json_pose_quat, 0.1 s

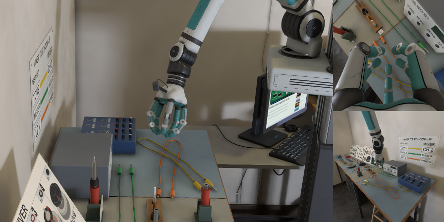R 477 395 173, 13 52 -85, 17 -85 -50, 36, tips 0 -26 146, 24 -8 146, 15 21 146, -15 21 146, -25 -8 146. Camera 243 1944 853, 13 -92 -36, -99 -16 5
{"arm": {"position": [0.477, 0.395, 0.173], "rotation": [0.265, -0.958, -0.063, -0.084], "gripper": 0.036, "thumb": [0.000, -0.026, 0.146], "index": [0.024, -0.008, 0.146], "middle": [0.015, 0.021, 0.146], "ring": [-0.015, 0.021, 0.146], "little": [-0.025, -0.008, 0.146]}}

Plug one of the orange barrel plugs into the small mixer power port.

{"arm": {"position": [0.480, 0.431, 0.133], "rotation": [0.306, -0.950, -0.059, -0.034], "thumb": [0.000, -0.025, 0.146], "index": [0.025, -0.008, 0.146], "little": [-0.025, -0.008, 0.147]}}
